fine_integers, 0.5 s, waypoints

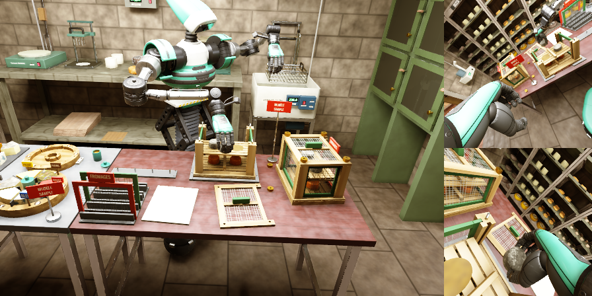R 518 -206 169, 0 0 -100, 94 -34 1, 47, tips 15 15 124, 21 77 125, 4 77 125, -12 71 122, -28 73 109. L 323 307 384, -1 0 -100, -79 61 1, 32, tips 15 -24 124, 21 -70 125, 4 -70 125, -13 -71 122, -28 -73 109. Base. Camera 1325 -1009 766, -63 61 -47, 68 73 3
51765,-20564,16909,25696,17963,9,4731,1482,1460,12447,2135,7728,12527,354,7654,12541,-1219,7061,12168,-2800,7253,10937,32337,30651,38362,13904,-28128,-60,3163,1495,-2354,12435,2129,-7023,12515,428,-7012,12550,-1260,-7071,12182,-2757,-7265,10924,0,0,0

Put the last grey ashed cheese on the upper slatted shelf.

48646,-10762,15815,24876,19184,24,3287,1529,2646,12324,2104,6969,12426,371,7198,12453,-1221,7056,12171,-2793,7239,10936,32295,30670,38396,13849,-28149,-102,3159,1467,-2268,12434,2127,-7095,12502,431,-7018,12547,-1255,-7046,12175,-2775,-7198,10916,-8,-27,-1
